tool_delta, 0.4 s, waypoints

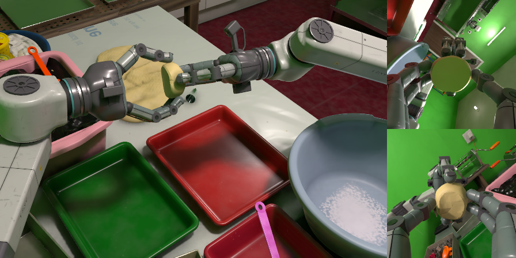R -13 408 548, -92 -5 -38, -33 58 74, 45, tips 0 -32 146, 12 30 147, -12 30 147. L -32 406 539, 83 18 52, -18 -81 56, 57, tips 0 38 146, 12 -37 147, -12 -36 147. Camera 1521, 2 69 72, 100 -3 0

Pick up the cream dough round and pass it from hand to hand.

R500500500500500500514t500491500i500510500m500509500 L500500500500500500479t500494499i500505499m500505499
